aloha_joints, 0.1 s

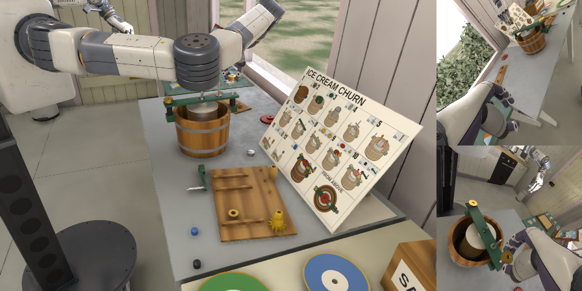R joints 84 62 -73 76 121 -94 -76, 534 -360 1024, -1 -1 -100, -8 100 -1, 20, tips 15 29 124, 23 64 125, 7 64 125, -10 42 56, -22 42 51. L joints 101 70 -98 112 110 -57 -25, 489 240 1011, 0 0 -100, -45 89 0, 35, tips 15 -22 125, 24 -72 126, 6 -71 125, -10 -40 66, -21 -39 60. Torso joints 673. Base. Camera -160 -980 1341, 60 60 -53, 70 -71 0
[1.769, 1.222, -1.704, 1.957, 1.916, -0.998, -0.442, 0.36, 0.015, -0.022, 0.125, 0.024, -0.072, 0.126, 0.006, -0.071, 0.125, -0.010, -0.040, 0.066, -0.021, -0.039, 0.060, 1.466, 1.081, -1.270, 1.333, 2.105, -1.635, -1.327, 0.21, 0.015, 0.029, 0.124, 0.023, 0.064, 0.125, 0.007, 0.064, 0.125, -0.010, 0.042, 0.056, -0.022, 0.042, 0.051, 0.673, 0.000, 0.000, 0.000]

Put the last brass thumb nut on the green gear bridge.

[1.770, 1.224, -1.703, 1.959, 1.916, -0.998, -0.440, 0.36, 0.015, -0.022, 0.125, 0.024, -0.071, 0.126, 0.006, -0.071, 0.125, -0.010, -0.040, 0.066, -0.021, -0.039, 0.060, 1.409, 1.052, -1.276, 1.321, 2.076, -1.548, -1.332, 0.06, 0.016, 0.039, 0.122, 0.023, 0.058, 0.124, 0.006, 0.059, 0.123, -0.010, 0.042, 0.057, -0.022, 0.042, 0.051, 0.673, 0.000, 0.000, 0.000]
